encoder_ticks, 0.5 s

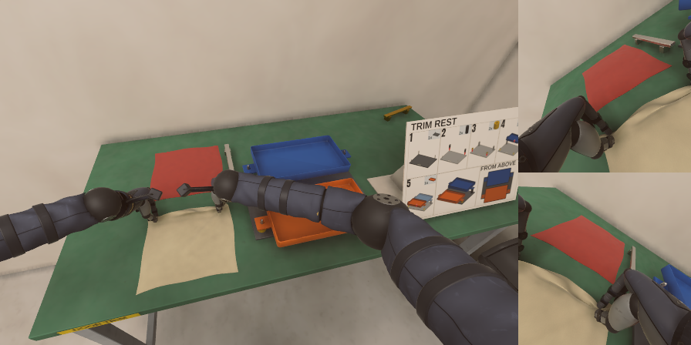R joints 66 -2 -91 67 36 -58 71, 579 155 22, -3 12 -99, 97 25 0, 1, tips 15 28 124, 18 43 123, 6 45 63, -10 43 56, -22 42 51. L joints 49 68 -75 106 35 -49 74, 532 340 23, 3 -12 -99, -97 -25 0, 0, tips 15 -30 124, 18 -44 123, 6 -45 62, -10 -43 56, -22 -42 51. Torso joints 752. Base. Head 3 45. Camera 132 5 616, 71 4 -71, 5 -100 0
2800,2023,1018,2810,2457,1390,2850,1,15,28,124,18,43,123,6,45,63,-10,43,56,-22,42,51,2610,2821,1197,3255,2442,1489,2889,0,15,-30,124,18,-44,123,6,-45,62,-10,-43,56,-22,-42,51,752,0,0,2048,2082,2559

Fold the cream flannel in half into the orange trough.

2824,2038,1039,2869,2470,1339,2855,0,16,45,119,21,31,117,6,45,63,-10,43,56,-21,42,51,2634,2847,1216,3305,2479,1447,2874,0,17,-49,118,21,-30,116,6,-45,63,-10,-43,56,-22,-42,51,752,0,0,2048,2083,2559
